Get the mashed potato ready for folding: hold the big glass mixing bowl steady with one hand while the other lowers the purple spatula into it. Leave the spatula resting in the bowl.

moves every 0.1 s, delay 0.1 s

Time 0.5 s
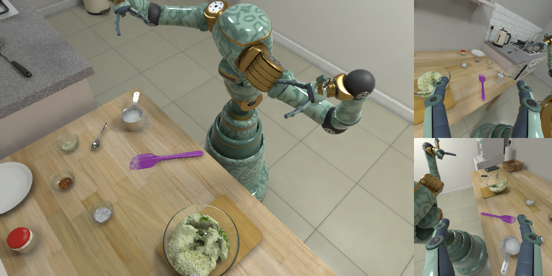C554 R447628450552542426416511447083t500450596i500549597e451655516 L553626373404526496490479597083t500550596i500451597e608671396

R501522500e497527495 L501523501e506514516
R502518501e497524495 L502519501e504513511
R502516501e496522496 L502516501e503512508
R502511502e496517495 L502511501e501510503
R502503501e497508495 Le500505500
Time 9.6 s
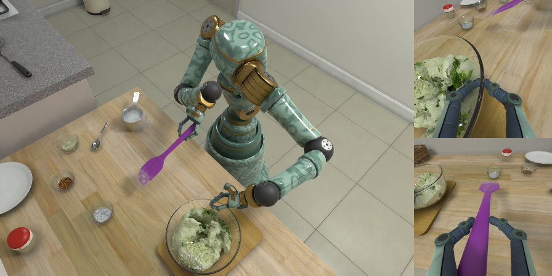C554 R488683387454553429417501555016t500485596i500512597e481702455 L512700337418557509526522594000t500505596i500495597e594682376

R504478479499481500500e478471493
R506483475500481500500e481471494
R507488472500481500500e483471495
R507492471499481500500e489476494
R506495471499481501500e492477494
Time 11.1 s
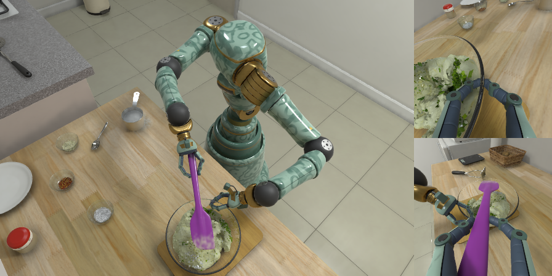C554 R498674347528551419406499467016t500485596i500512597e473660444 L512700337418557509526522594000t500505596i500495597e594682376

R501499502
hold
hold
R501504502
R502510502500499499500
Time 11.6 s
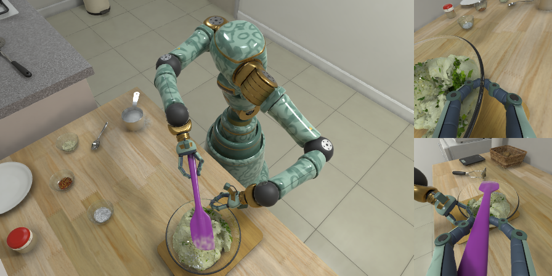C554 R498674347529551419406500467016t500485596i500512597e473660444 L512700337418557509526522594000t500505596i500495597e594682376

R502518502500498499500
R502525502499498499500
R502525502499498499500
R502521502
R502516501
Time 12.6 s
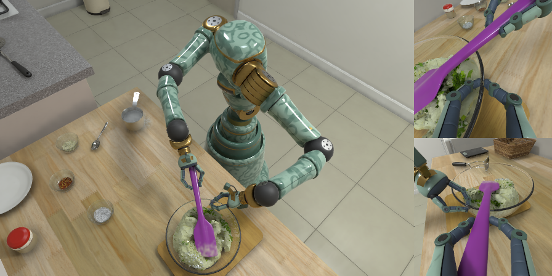C554 R498691347532550420407501463016t500485596i500512597e474670444 L512700337418557509526522594000t500505596i500495597e594682376

hold
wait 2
R501498503t500505499i500491496
hold
hold
R501499502
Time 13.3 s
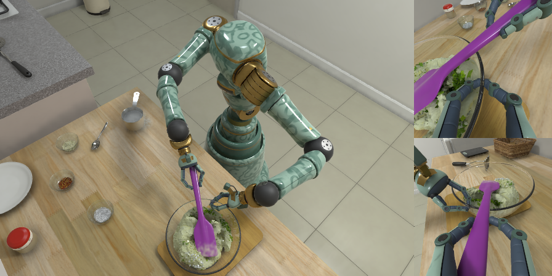C554 R499691347532550420407501463016t500485597i500511596e474670444 L512700337418557509526522594000t500505596i500495597e594682376

Rt500503499i500495498
Rt500501500i500499500
Rt500498500i500502500
Rt500496500i500504500
Rt500492500i500508500
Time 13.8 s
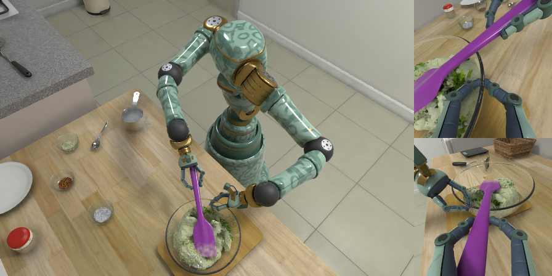C554 R499691347532550420407501463019t500483597i500513596e474670444 L512700337418557509526522594000t500505596i500495597e594682376

Rt500492499i500510500 Lt500490495
Rt500495499
Rt500498500
hold
hold
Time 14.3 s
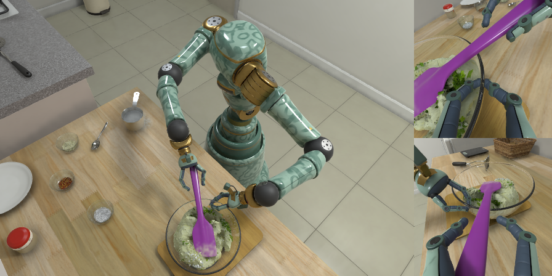C554 R499691347532550420407501463036t500476596i500523596e474670444 L512700337418557509526522594000t500505596i500495597e594682376

hold
hold
R500495503t500491500i500510501 Lt500493497i500512494
R499490505t500489500i500512501 Lt500499499i500502499
R497482510i500510500 Lt500502500i500498500
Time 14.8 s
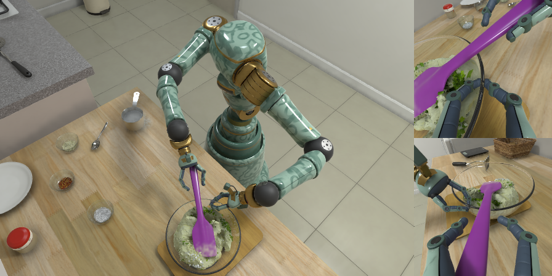C554 R498690347532550420407501463045t500471597i500528597e473669445 L512700337418557509526522594000t500505596i500495597e594682376

R495474514 Lt500504500i500496500
R492471517 Lt500508500i500492500
R490471519 L501498501t500519500i500480499
R488473520 L501490503t500521500i500478500
R487474521e485487517 L503479506i500483500
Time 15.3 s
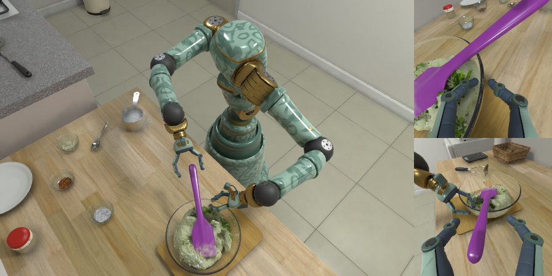C554 R495678354532550420407501464059t500465597i500535597e466663450 L512700337418557509526522594017t500515597i500486597e594682376

R486475523e485486517 L509467510e503499503
R487477523e487489517 L516459514e505499505
R489482519e490493514 L523461516e508500509
R490486515 L528469516e510502512
R494491510 L522479512e507502509
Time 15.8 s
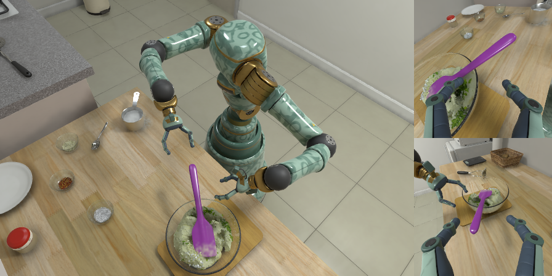C554 R487665365532550420407501463059t500465597i500535597e457656460 L520681343418557509526522594049t500530597i500470597e598682380

R497495506 L512488507
L505495504
hold
hold
hold
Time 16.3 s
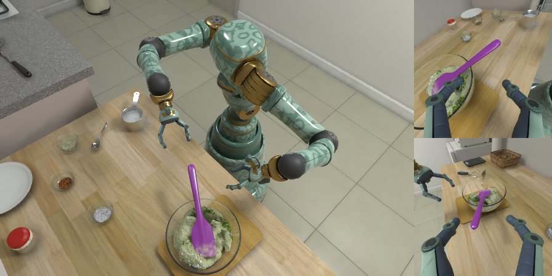C554 R485663367532550420407501463059t500465597i500535597e457656461 L525677346418557509526522594049t500530596i500470597e599682382

hold
hold
hold
hold
L501499501
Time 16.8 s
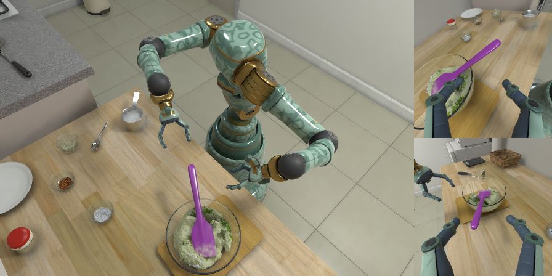C554 R485663367532550420407501463059t500465597i500535597e457656461 L525677346418557509526522594049t500530596i500470597e599682382

hold
hold
hold
hold
hold
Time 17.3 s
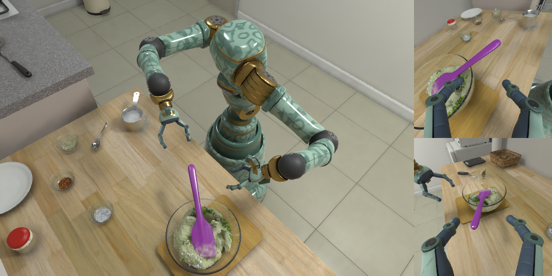C554 R485663367532550420407501463059t500465597i500535597e457656461 L525677346418557509526522594049t500530596i500470597e599682382

done
